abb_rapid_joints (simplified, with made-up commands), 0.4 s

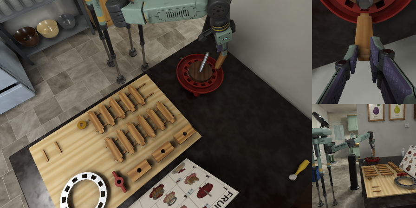R joints 31 103 -77 75 -74 83 162, 846 172 973, 18 37 -91, -91 41 -2, 19. Torso joints 588. Base. Camera 1126 -355 1551, -34 22 -91, 53 85 0
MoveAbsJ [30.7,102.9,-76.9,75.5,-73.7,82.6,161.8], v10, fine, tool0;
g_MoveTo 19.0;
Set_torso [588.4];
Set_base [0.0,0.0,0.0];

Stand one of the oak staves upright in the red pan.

MoveAbsJ [32.1,101.4,-77.9,77.7,-74.6,81.0,162.0], v50, fine, tool0;
g_MoveTo 0.0;
Set_base [0.1,-0.1,0.0];
